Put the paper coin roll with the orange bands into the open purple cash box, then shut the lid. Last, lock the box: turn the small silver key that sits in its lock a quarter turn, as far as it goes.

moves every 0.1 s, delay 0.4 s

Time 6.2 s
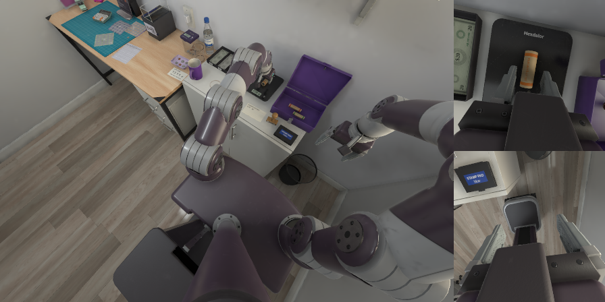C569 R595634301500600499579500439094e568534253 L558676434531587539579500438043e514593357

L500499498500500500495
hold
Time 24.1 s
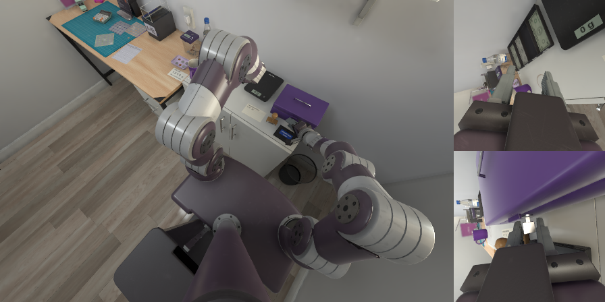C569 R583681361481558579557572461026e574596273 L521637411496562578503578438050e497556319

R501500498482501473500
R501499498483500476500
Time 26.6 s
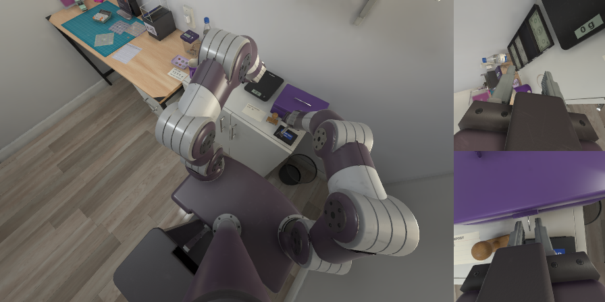C569 R583677359526584548582507444029e562578285 L521636411496562578503578438050e498555319

R499465496
R499476497
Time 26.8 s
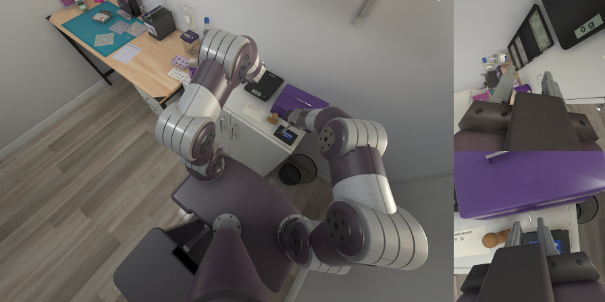C569 R582668357526583549582507444037e561571282 L521636411496562578503578438050e498555319

R499487497
R500495498500500500500
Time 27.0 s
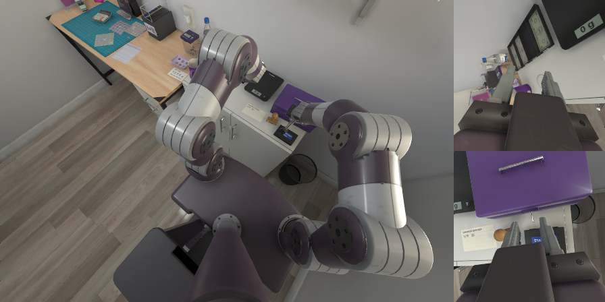C569 R581658356526583549583507444040e560563279 L521636411496562578503578438050e498555319

hold
hold
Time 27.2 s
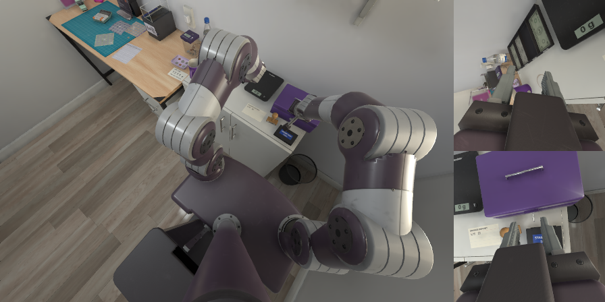C569 R581651355526584548583507444040e560556277 L521636411496562578503578438050e498555319

hold
hold
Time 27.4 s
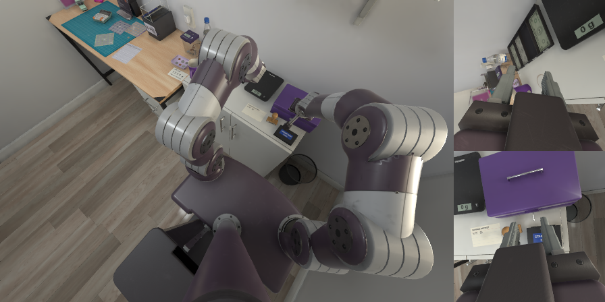C569 R581649355526584548583507444040e560553276 L521636411496562578503578438050e498555319

hold
hold
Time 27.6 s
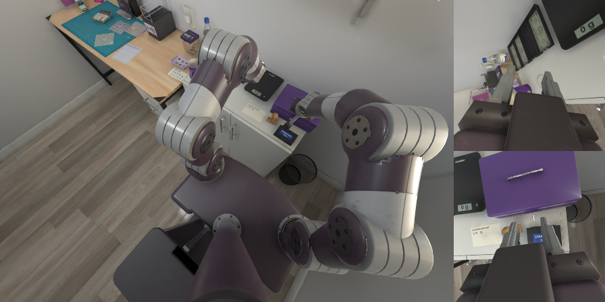C569 R581649355526584548583507444040e560553276 L521636411496562578503578438050e498555319

hold
hold
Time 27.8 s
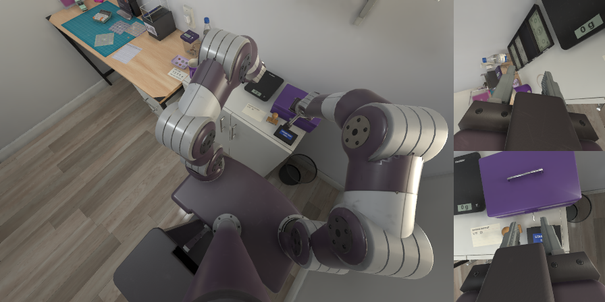C569 R581649355526584548583507444040e560553276 L521636411496562578503578438050e498555319

hold
hold
